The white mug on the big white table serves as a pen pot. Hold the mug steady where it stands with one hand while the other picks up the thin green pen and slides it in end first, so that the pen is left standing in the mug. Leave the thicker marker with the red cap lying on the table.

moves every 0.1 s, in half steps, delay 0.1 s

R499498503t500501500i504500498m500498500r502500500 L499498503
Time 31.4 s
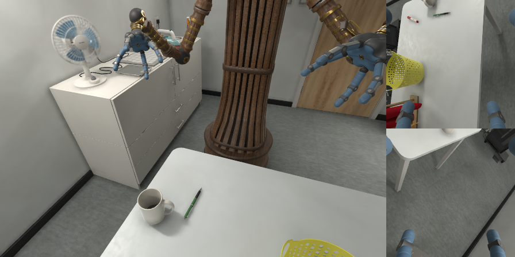C537 R431577480507557418401514501195t500390679i609500679m500609679r391500679e476606597 L606571397428565476470502595195t500610679i610500679m500390679r390500679e696579494

Rt500506501i514500493m500491502r509500502
Rt500518505i516500492m500481505r519500505
R501500502t500518505i516500492m500481505r519500505
Rt500516504i514500492m500482504r519500504
Rt500509501i512500491m500487501r519500502
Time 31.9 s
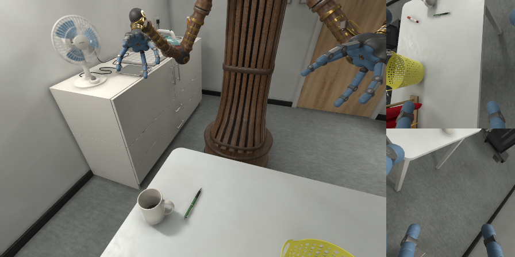C537 R431577480507558419401514501160t500410684i628500670m500589684r411500684e476606597 L606571397428565476470502595195t500610679i610500679m500390679r390500679e696579494

Rt500507500i510500492m500491500r519500502
Rt500506499i508500493m500493499r519500500
Rt500507499m500493499r519500499
Rt500508499i503500498m500493499r519500499
Rt500509499m500493499r519500498
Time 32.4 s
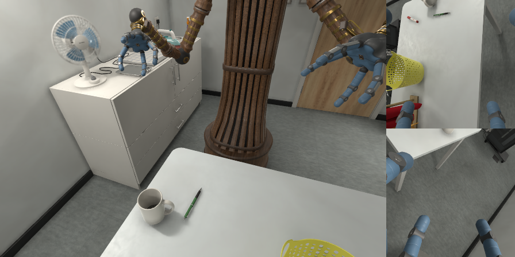C537 R431577480507558419401514501135t500421683i639500661m500576683r440500685e476606597 L606571397428565476470502595195t500610679i610500679m500390679r390500679e696579494

Rt500509498m500494498r519500496
Rt500508498m500494498r518500496
Rt500508498m500494498r518500495
Rt500508497m500494498r517500494
Rm500494498r517500493
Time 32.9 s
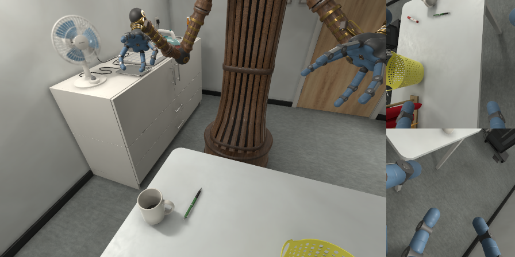C537 R431577480507558419401514501112t500435680i640500660m500566681r467500679e476606597 L606571397428565476470502595195t500610679i610500679m500390679r390500679e696579494

R500498504r517500492
Rr516500492
R500498504r515500491
Rr515500490
Rr514500489
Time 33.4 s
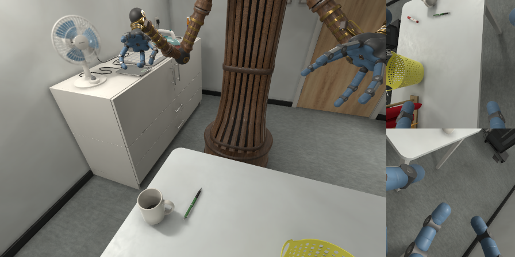C537 R431577480507558419401514501105t500438679i640500660m500562679r491500666e476606597 L606571397428565476470502595195t500610679i610500679m500390679r390500679e696579494

R500498496r514500489 L496498500t500497500i496500500m500504500r504500500
R504496473497500499500r513500488 L473498492t500491500i491500500m500509500r509500500
R508496443496498497500r512500488 L446498484497502499500t500488500i488500500m500512500r512500500
R512494416495496498500r511500487 L422500474t500490500i489500500m500511500r511500500
R512492400492496498500r510500487 L406500469497502499500t500492500i489500500m500511500r511500500
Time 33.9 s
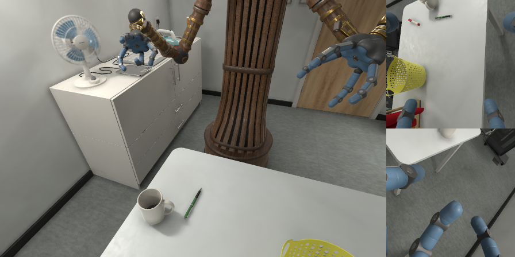C537 R432576468509556418401515499105t500438679i640500660m500562679r510500648e471603593 L596571393428565476471503596176t500598679i597500679m500403679r403500679e692576488

R516490390489496497500r510500486e461474457 L393500466495502498500t500495500i489500500m500511500r511500500
R516490382486496496500r509500486e460472451 L388498465493502499500t500495500i489500500m500511500r511500500
R517488380486496496500r508500486e465472444 L385496464493502495500t500494500i489500500m500511500r511500500
R517488380486496494500r507500485e470470439 L385498464493500490500t500493500i489500500m500511500r511500500
R517488380484494495500r505500487e474468435 L384498462492496484500t500492500i488500500m500512500r512500500
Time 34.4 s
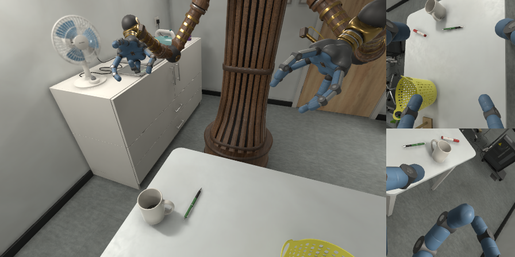C537 R436573435516547413402519493105t500438679i640500660m500562679r523500627e460595578 L565572382430567475474508596150t500588679i581500679m500419679r419500679e678568470

R518490381485494497500r503500489e478466430 L384498465490494481500t500491500i488500500m500512500r512500500
R520490380486496496500r501500491e481462426 L382496466489492476500t500491500i488500500m500512500r512500500
R517490380486498496500e484458420 L384496465489488472500t500491500i488500500m500512500r512500500
R517490380e486452414 L384496465490486469500t500491500i488500500m500512500r512500500
R517490380e489444408 L386496466491486471500t500491500i488500500m500512500r512500500
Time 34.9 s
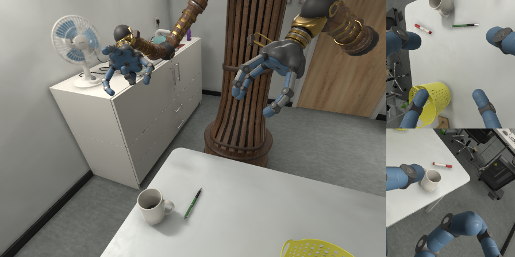C537 R441571401522538410403522486105t500438679i640500660m500562679r526500614e453583558 L534572372451580465471522593118t500574679i564500679m500436679r436500679e652549450

R519488379r500500499e496438403 L391494465492486472500t500489500i488500500m500512500r512500500
R520488380e503434401 L400496470493486474500t500488500i488500500m500512500r512500500
R518490393e511434406 L413494474493488479500t500488500i487500500m500513500r513500500
R514490408e518440415 L430494479494490485500t500488500i487500500m500513500r513500500
R512492430e520450431 L450496486496492488500t500487500i487500500m500513500r513500500
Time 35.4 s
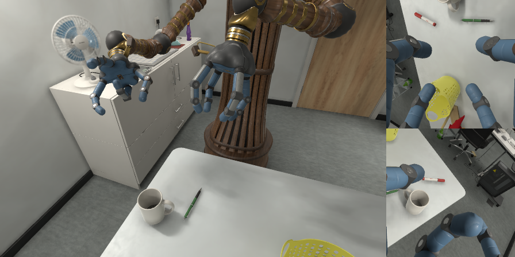C537 R444570370522538410403522486105t500438679i640500660m500562679r526500614e454566533 L508572363473586458467533588083t500557679i545500679m500455679r455500679e617531444

R513494452e517462448 L468496490496494493500t500487500i487500500m500513500r513500500
R508494477e512478471 L486496496t500487500i487500500m500513500r513500500
R504494495498500501500 Lt500487500i494500500m500506500r506500500
L504498503t500487499i494500499m500506499r506500499
Lt500487499
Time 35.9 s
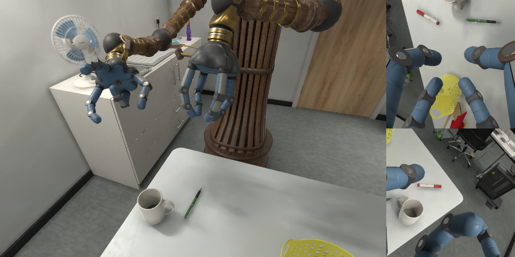C537 R446569363521537410403522486105t500438679i640500660m500562679r526500614e455562528 L503572362477587456466535587048t500536679i531500679m500469679r469500679e609528445

Lt500493496i485500494m500515494r515500494
Lt500499500i498500500m500502500r502500500
L504498503t500498500i497500499m500503499r503500499
R505498502 L506498503t500488496i487500493m500513493r513500493
Lt500500501i503500501m500497501r497500501
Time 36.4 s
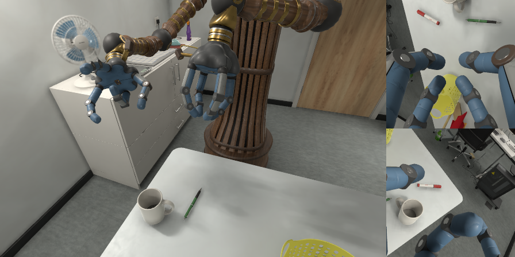C537 R446569363521537410403522486105t500438679i640500660m500562679r526500614e456562528 L503572362477586455466536587028t500526677i522500676m500478676r478500676e610528445

Lt500500501i500500501m500500501r500500501
Lt500505503i511500505m500489505r489500505
hold
R502500504 L501500502t500501501
R502506504e504502491 L503506501i502500501m500498501r498500501e486508503
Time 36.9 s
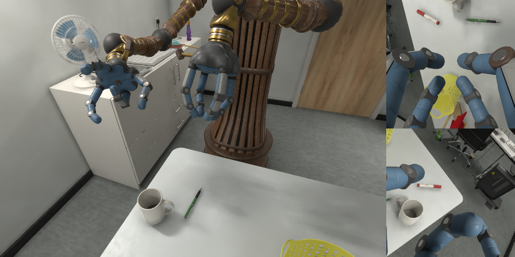C537 R446570363521537410403522486105t500438679i640500660m500562679r526500614e456562528 L503572362477586455466535587035t500527678i527500678m500473678r473500678e610528445

R504516503e504512491 L504516503e486520503
R503526501e504522491 L504528503e488528502
R503534501e504530491 L501534502e488534502
R504542503e504536491 L503542501e488540502
R504548503e505540493 L504548503e488544504
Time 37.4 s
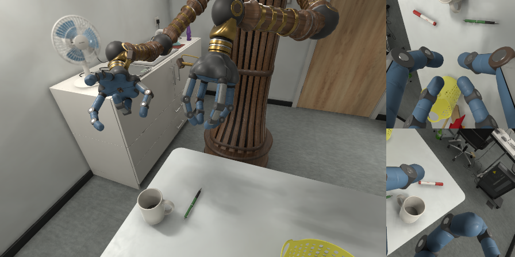C537 R446579363521537410403522486105t500438679i640500660m500562679r526500614e456570528 L503581361477587456466535587036t500528679i528500679m500472679r472500679e609536445

R502546504e505538493 L504546503e490544503
R504540503e504536491 L504540503e488540504
R504534503e504534491 L504536503e488538502
R504536503e504534491 L504538503e488540502
R503538501e504534491 L501540502e488540502
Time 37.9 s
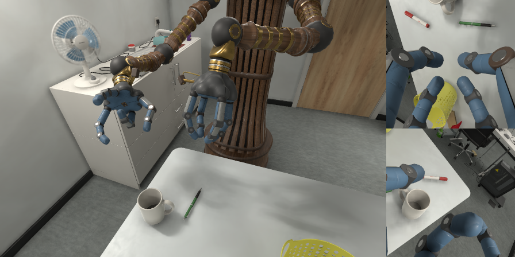C537 R446591363521537410403522486105t500438679i640500660m500562679r526500614e456582528 L504593362477587455466536587036t500528679i528500679m500472679r472500679e610548445

R503542501e504536491 L501542502e488540502
R502542504e502538492 L504542503e489542501
R502540504e503538494 L504542503e490542503
R504536503e502536492 L504538503e488540502
R504538503e504536491 L504538503e488540502
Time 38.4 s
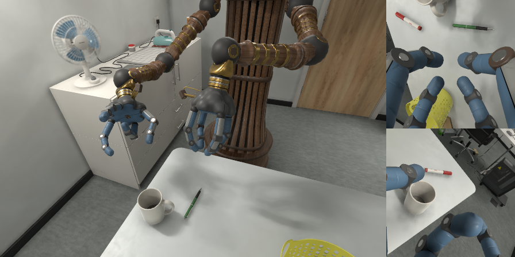C537 R446603363521537410403522486105t500438679i640500660m500562679r526500614e456594528 L503606362477587456466535587036t500528679i528500679m500472679r472500679e610560445

R503540501e504536491 L504540503e488542502
R503540501e504536491 L501542502e488542502
R504540503e502538492 L501540502e488542502
R502540504e503538494 L503542501e490542503
R502540504e503536494 L504540503e490542503
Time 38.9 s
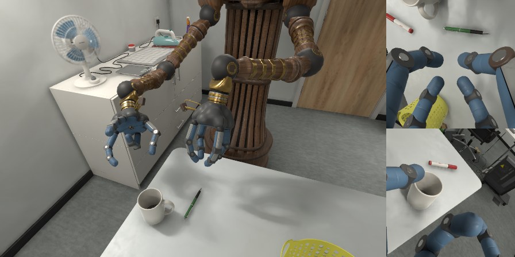C537 R446615363521537410403522486105t500438679i640500660m500562679r526500614e456606528 L503617361477586456466535587036t500528679i528500679m500472679r472500679e609572445

R503536501e504534491 L504536503e490538503
R503536501e504534491 L502536504e489538501
R504536503e502536492 L503538501e488540502
R502538504e503538494 L503540501e488542502
R501538502e503536494 L501538502e489540501
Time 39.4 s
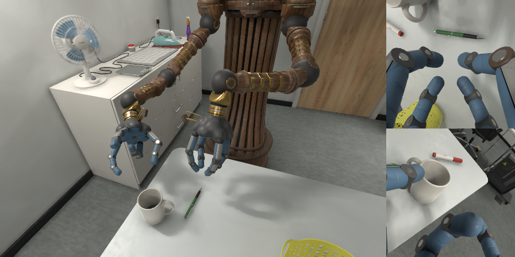C537 R446626363521537410403522486105t500438679i640500660m500562679r526500614e456617528 L504629361477587456466535587036t500528679i528500679m500472679r472500679e609583445

R503532501e501534493 L502532504e489538501
R504522503e501528493 L504524503e489532501
R504512503e502516492 L503514501e489520501
L501504502
L502500504
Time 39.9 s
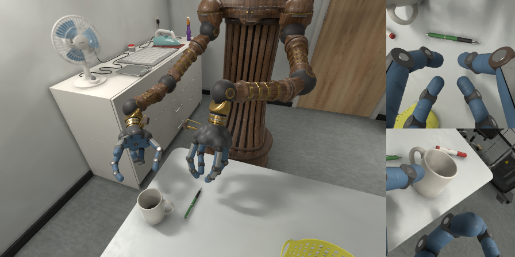C537 R446632363521537410403522486105t500438679i640500660m500562679r526500614e456624527 L503634361477586455466536587036t500528679i528500679m500472679r472500679e609590445

hold
hold
hold
R501500502 L488514486t500497500i497500500m500502500r502500500
L471530472t500495500i495500500m500505500r505500500
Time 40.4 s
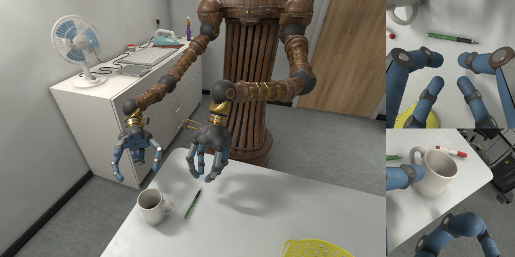C537 R446632363521537410403522486105t500438679i640500660m500562679r526500614e456624527 L502636360477586456466535587035t500527679i528500679m500472679r472500679e607590446

L464546467500498500500t500495500i495500500m500505500r505500500
L467556468t500495500i494500500m500505500r505500500
L480560479t500495500i494500500m500506500r506500500
L493558490498498501500t500495500i494500500m500506500r506500500
L501548497t500495500i494500500m500506500r506500500
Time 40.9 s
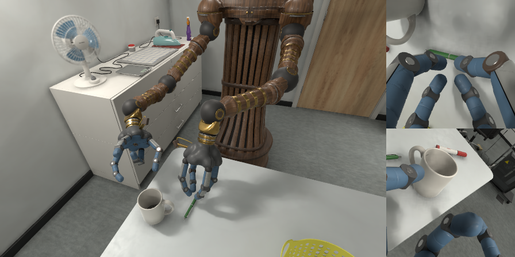C537 R446632363521537410403522486105t500438679i640500660m500562679r526500614e456624527 L495651353478587456465535587019t500519679i519500679m500480679r480500679e592590451

L502538504t500494500i494500500m500506500r506500500
L506520508t500494499i494500499m500506499r506500499
L512506514t500496500i493500499m500506499r506501499
L519504522t500496500i494500499m500506499r506502499
R504498500 L523504531t500496501i494500500m500505500r506503500
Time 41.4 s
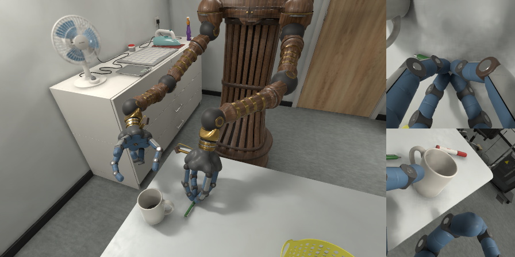C537 R446632363521537410403522486105t500438679i640500660m500562679r526500614e456624527 L496656355477586455464536586005t500511679i512500680m500487679r486497680e596594450

L530504539t500495500i493500499m500506499r507503499e545534494
L533504544i495500498
L533506544t500486492i478501487m500522487r522504487
L532506542t500475483i462501472m500538473r538505472
L531506540t500467474i452501458m500548459r549505458
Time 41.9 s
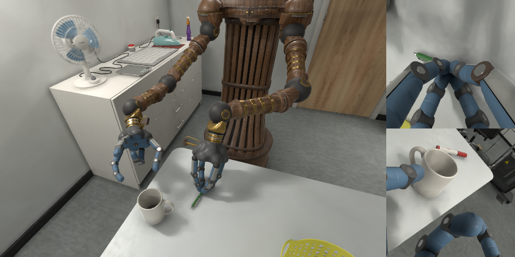C537 R446632363521537410403522486105t500438679i640500660m500562679r526500614e456624527 L504656366477586454464536586000t500508679i510499680m501489680r488495680e612602448

L526504536t500468475i453501459m499546460r547505459
L519506526r546504461
L513504516
L507504510
hold
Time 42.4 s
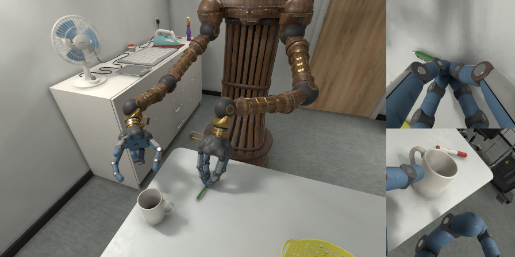C537 R446632363521537410403522486105t500438679i640500660m500562679r526500614e456624527 L508656372477586455464536586000t500507678i510500680m501490680r490495680e618605448

hold
L504504503
L504502503502500499500t500470477i454500460m499544461r545504461
L504488503505500497500t500481485i467500473m499532474r532504474
L505472502509500495500t500506498i495500491m499505491r505504491
L508460502516500492500t500516500i515500498m499484499r485504499
L509456504526500489500t500517502i517499500m499482501r483503500
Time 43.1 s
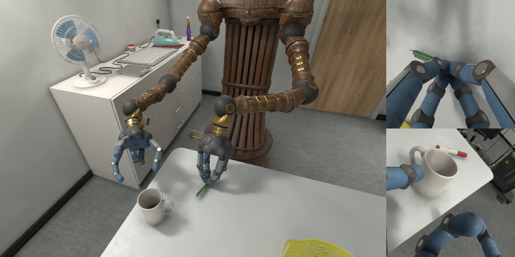C537 R446632363521537410403522486105t500438679i640500660m500562679r526500614e456624527 L509652372480589459465532588001t500511677i512501678m501490677r488497678e615600447

L510454506531500486500t500515502i515499502
L514454509533500485500
L516456509533500485500
L519460510529500487500
L520464512523500488500
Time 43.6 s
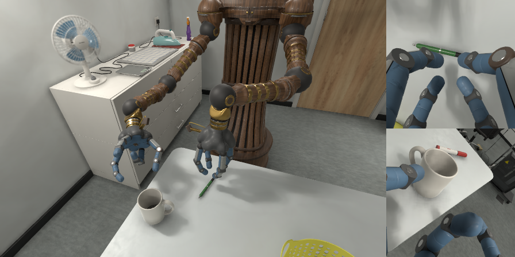C537 R446632363521537410403522486105t500438679i640500660m500562679r526500614e456624527 L512641374492599487468510594036t500528679i527500679m500473679r472500679e600583447

L517472511519500490500t500499500
L511484508
hold
hold
hold
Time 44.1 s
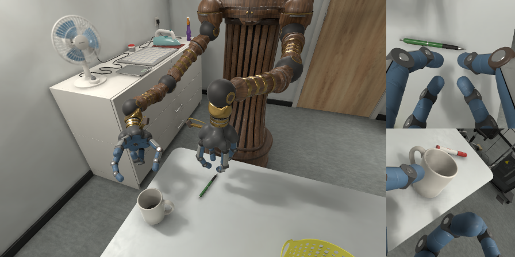C537 R446632363521537410403522486105t500438679i640500660m500562679r526500614e456624527 L515637376498600498469501595035t500527679i528500679m500473679r472500679e594577448

hold
hold
hold
L505496504
hold
hold
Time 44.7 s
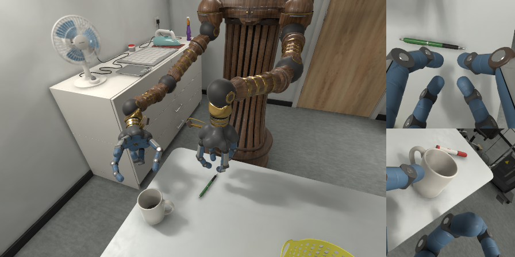C537 R446632363521537410403522486105t500438679i640500660m500562679r526500614e456624527 L515636376498600498469502595035t500527679i528500679m500473679r472500679e594577448

hold
R512508496 L500512504502506499500
R523520488 L497528506504512498500
R530530479499500498500 L498540508504516498500
R530532475497498499500 L501546506501516497500
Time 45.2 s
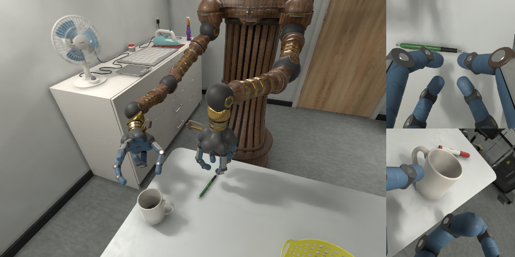C537 R449636360522537410404522486105t500438679i640500660m500562679r526500614e459625525 L514642377499600500476500597035t500527679i528500679m500473679r472500679e591579449

R531536470497498499500 L503548505501510497500
R531538465 L503548505500506500500
R528536463499500498500 L503544505
R523534463 L504536503
R517528468500500500500 L502526504
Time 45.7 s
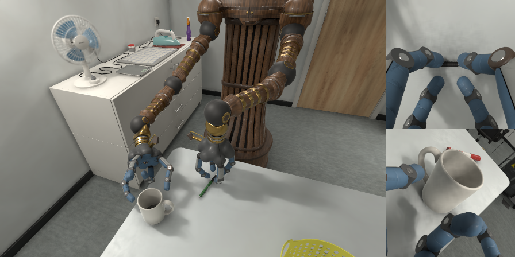C537 R456647350524535409404524484105t500438679i640500660m500562679r526500614e467621515 L514655377500600500482500598035t500527679i528500679m500473679r472500679e589584451

R513522473 L503520505500500500500
R509516479 L505510504
R509510486 Lt500501500
R506506494
Lm499499500
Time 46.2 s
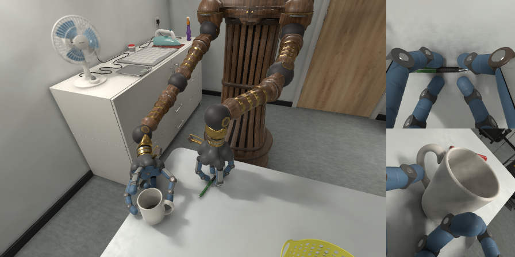C537 R458652344524535409404523484105t500438679i640500660m500562679r526500614e474613507 L514657377500600500482500598034t500527679i527500679m500473679r472500679e588584452

hold
Lm499498500
hold
Li501500501m500498501
Lt500502501r500500501
R502494508
hold
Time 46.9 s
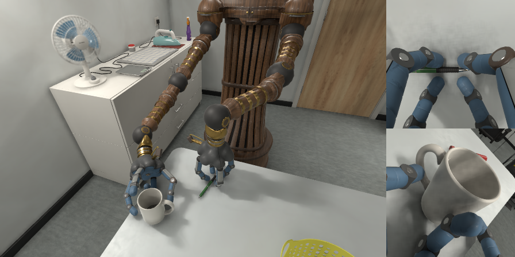C537 R458651344524535409404523484105t500438679i640500660m500562679r526500614e474614507 L514657377500600500482500598036t500528679i527500679m500472679r472500679e588584452

hold
R505496504
hold
Rt500505501m500497501
hold
Rt500506501
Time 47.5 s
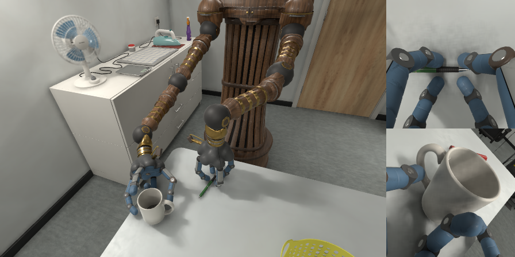C537 R458652344524535409404523484099t500442679i640500660m500561680r526500614e473614507 L514657377500600500482500598036t500528679i528500679m500472679r472500679e588584452

Rt500507500m500497501
Rt500507500m500497501
Rt500508500m500497501 Lr500501500
Rt500507499m500496500
Rm500495500 Li502500501m501499501
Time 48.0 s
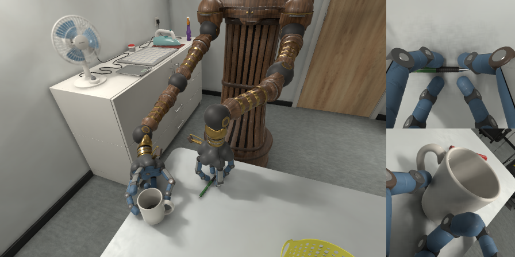C537 R458651344524535409404523484085t500452680i640500660m500557681r526500614e473614507 L514657377500600500482500598036t500528679i527500679m500472679r473500679e588584452

Rt500507499m500495500
Rt500508499m500495500
Rt500508499m500495500 Lm501499501
Rm500495500 Lr499500500
Rt500502499
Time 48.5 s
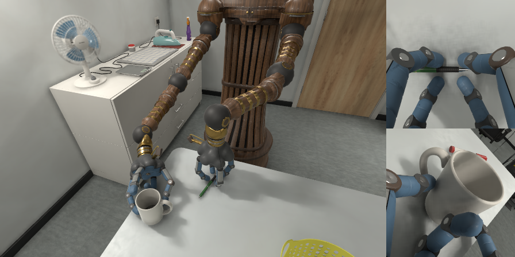C537 R458651344524535409404523484075t500458679i640500660m500553681r526500614e473614507 L514657377500600500482500598036t500528679i528500679m500472679r473500679e588584452

Rt500499499 Lt500495500i496500500m500505500r505500500
Rt500497499 L503504505i495500500r505500500
Rt500497499 Lt500495500m500505500
Rt500496499 Lt500495500i495500500m500505500r505500500
Rt500497500 Lt500495500i495500500m500505500r505500500
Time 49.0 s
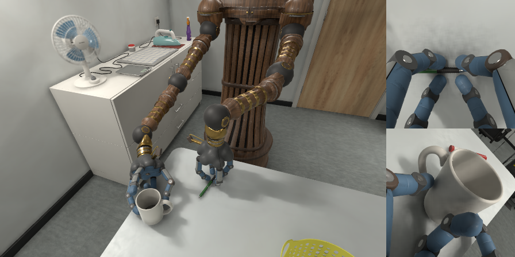C537 R458652344524535409404523484076t500454678i640500660m500550681r526500614e473614508 L513657377500600500482500598025t500522679i523500679m500478679r477500679e587584452

Rt500500501m500497499 Lt500495500i495500500m500505500r505500500
Rt500502501m500496499 Lt500495500i495500500m500505500r505500500
Lt500495500i495500500m500505500r505500500
Rt500503500 Lt500495500i495500500m500505500r505500500
Rt500505500 Lt500499499i499500499m500501499r501500499
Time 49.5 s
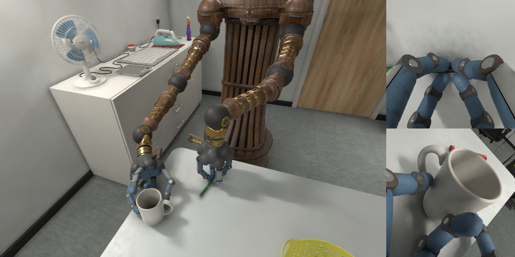C537 R458652344524535409404523484075t500454679i640500660m500548681r526500614e473614508 L513656377500600500482500598011t500515679i516500679m500484679r484500679e588584452

Rt500506500 Lt500495496i492500495m500508495r508500495
Rt500507499
Rm500496499 Lt500496498i494499497m501506497r506500497
Rt500506497
Lr505501498
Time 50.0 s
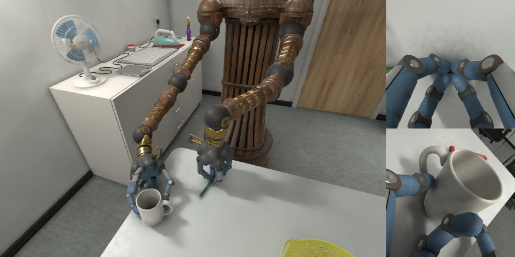C537 R458651344524535409404523484074t500457679i640500660m500550681r526500614e473614508 L514657377500600500482500598008t500514678i514501677m499486678r486499678e588584452

L506492503
L504472503
L499452498499488503500
L493436495495470507500t500497498i495498497m501505497r505502497e496482497
L488430490490452512500t500496498i494498497m502506497r506502497
